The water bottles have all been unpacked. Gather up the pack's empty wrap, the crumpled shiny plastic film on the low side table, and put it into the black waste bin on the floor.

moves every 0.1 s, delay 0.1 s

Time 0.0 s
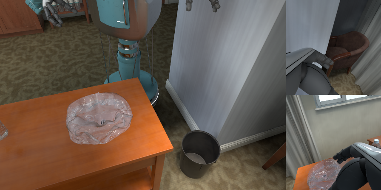C546 R422597456575562476471498404096t515488623i521606624m504606625e356615535 L550571419527558423410486458096t515512623i521394624m504394625e564513485

hold
R500500499 L494500497501503500500e501503495
R499500498 L486500493502507499500e503507488
R498500497 L478501489504511499500e501507485
R498500496501499500500 L472502486505515499500
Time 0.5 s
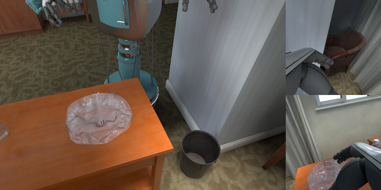C546 R421597456575562476471498404096t515488623i521606624m504606625e356615535 L546571417522560423408488464096t515512623i521394624m504394625e565514482

R498499495 L469503484506517499500
R498500495 L469503485506518499500e495503487
R498500495501500499500 L469505485505518500500e501510483
R499500495 L470506486504518500500e502511484
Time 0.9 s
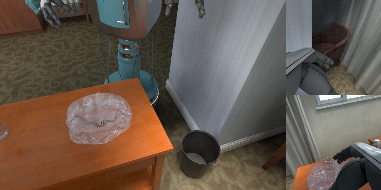C546 R420597454575562477472499404096t515488623i521606624m504606625e356614534 L533572410504566425401491487096t515512623i521394624m504394625e562515477

R499500495501499500500 L471506486504518500500e499507488
R498500495 L470506487504518500500e497504491
R498499496 L470507487504518500500
R498500495501499499500 L470508487504518500500
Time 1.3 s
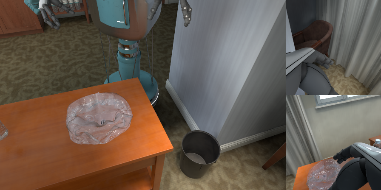C546 R420597452576562479473500404096t515488623i521606624m504606625e356614532 L519575405486571431401492512096t515512623i521394624m504394625e562518471

R498500495 L470508487503518501500
R498500495 L469509487503519501500
R499499495 L469509487503519501500
R499499495501499500500 L468510487502518501500
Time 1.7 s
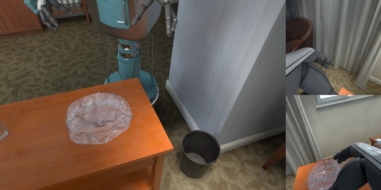C546 R419597450576562480474501404096t515488623i521606624m504606625e356613531 L506579399468574441408490537096t515512623i521394624m504394625e559520466

R499500495 L467511487501518501500
R498500495 L466512488501519501500
R499500495501500500500 L465513488500519501500
R499500495501499499500 L463513487499518500500
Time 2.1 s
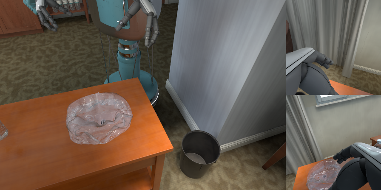C546 R419597448576562481475502403096t515488623i521606624m504606625e356612529 L491584394453575453421488560096t515512623i521394624m504394625e556522460

R499500495501499499500 L460514487497518500500e485513478
R498499495 L458515488496518500500e485517476
R499499495501500500500 L460515489495516500500e485518477
R499500496 L463514491494514499500e484520478
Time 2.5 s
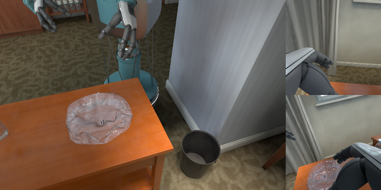C546 R418596445577561483476504403096t515488623i521606624m504606625e357612528 L474590389443574464439492579096t515512623i521394624m504394625e550527452

R499500497501499500500 L469512493493510499500e488522480
R500500498 L477508495494507500500e489517485
L487505498496504500500e492509492
R500500500 L495502500
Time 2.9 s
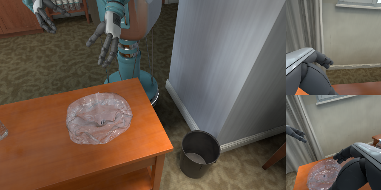C546 R418596444577562485477505403096t515488623i521606624m504606625e357611526 L462594386439572466450499587096t515512623i521394624m504394625e544535444

hold
hold
hold
R500500500 L500500500
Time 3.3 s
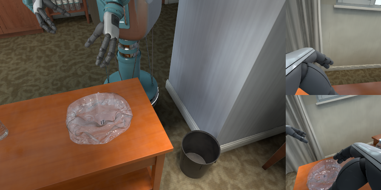C546 R418596444577562484477505403096t515488623i521606624m504606625e357611526 L461594386439571465451500587096t515512623i521394624m504394625e543535443

R500503499 L499504499
R500509499e494504500 L499509499e496502500
R500515499e491509499 L500515499e496507500
R499520499e490515498 L500521499e497513498
R499523499e491518499 L500524499501500500500e497517496
